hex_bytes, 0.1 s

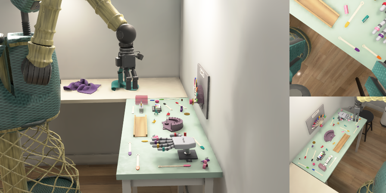R -85 397 1399, -1 100 0, 34 0 -94, 112. Camera 677, -1 31 95, 100 2 0

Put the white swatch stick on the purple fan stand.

8227D981F7FC7E7840000
